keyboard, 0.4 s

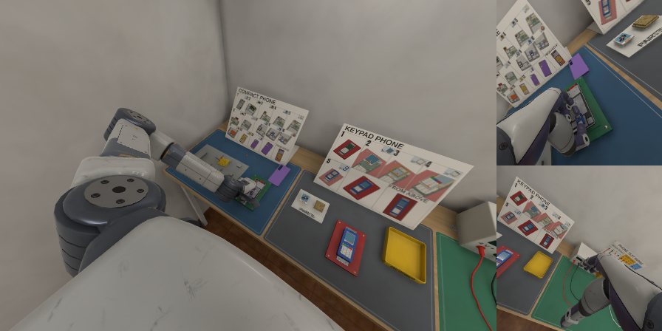R 553 275 -64, 0 100 0, 62 0 78, 96, tips 15 -12 123, 21 106 124, 4 106 125, -13 107 122, -28 104 102. L 3 667 372, 0 100 0, -57 0 -82, 10, tips 18 -29 107, 18 -64 108, 6 -44 64, -10 -43 57, -22 -41 52. Head 39 50. Camera 1541, 0 77 64, 100 0 0

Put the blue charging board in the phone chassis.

L> f2 x10
